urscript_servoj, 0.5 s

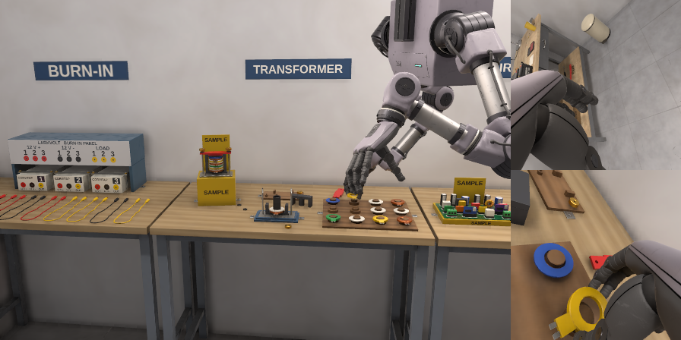R joints -52 12 95 -42 -47 115, 62 -431 44, 0 0 -100, 27 -96 0, 49, tips 15 14 124, 23 78 125, 5 77 125, -11 40 60, -27 38 55. L joints -10 35 139 14 -100 15, 361 395 352, -16 28 -95, -99 -2 16, 96, tips 15 12 123, 26 -105 124, 5 -106 125, -16 -106 122, -40 -102 103. Torso joints 718. Base. Camera 866 1434 686, -20 -95 -26, -98 21 -2
servoj([-0.9070, 0.2170, 1.6534, -0.7371, -0.8184, 2.0124]) # right
rq_move(126) # right
set_thumb([0.015, 0.014, 0.124]) # right
set_index([0.023, 0.078, 0.125]) # right
set_middle([0.005, 0.077, 0.125]) # right
set_ring([-0.011, 0.040, 0.060]) # right
set_little([-0.027, 0.038, 0.055]) # right
servoj([-0.1703, 0.6050, 2.4260, 0.2463, -1.7512, 0.2589]) # left
rq_move(0) # left
set_thumb([0.015, 0.012, 0.123]) # left
set_index([0.026, -0.105, 0.124]) # left
set_middle([0.005, -0.106, 0.125]) # left
set_ring([-0.016, -0.106, 0.122]) # left
set_little([-0.040, -0.102, 0.103]) # left
set_torso([0.718])
set_base([0.000, 0.000, 0.0000])

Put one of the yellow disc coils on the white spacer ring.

servoj([-1.0899, 0.5031, 2.0095, -0.5981, -0.6538, 1.5675]) # right
rq_move(165) # right
set_thumb([0.015, 0.026, 0.123]) # right
set_index([0.023, 0.072, 0.124]) # right
set_middle([0.005, 0.071, 0.124]) # right
set_ring([-0.011, 0.041, 0.057]) # right
set_little([-0.027, 0.039, 0.051]) # right
servoj([-0.1712, 0.6099, 2.4262, 0.2489, -1.7497, 0.2622]) # left
set_base([0.000, 0.000, -0.0003])
